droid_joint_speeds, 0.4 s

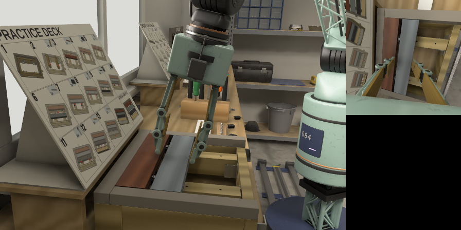R joints -27 45 82 -14 47 -25, 890 366 114, 18 -10 -98, -85 48 -21, 65. Torso joints 17. Base. Camera 1155 1000 388, -35 -89 -28, -93 36 3

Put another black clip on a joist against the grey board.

[0.04, -0.14, 0.15, 0.05, 0.06, 0.44, 0.63, 0.000, 0.000, 0.000, 0.000]
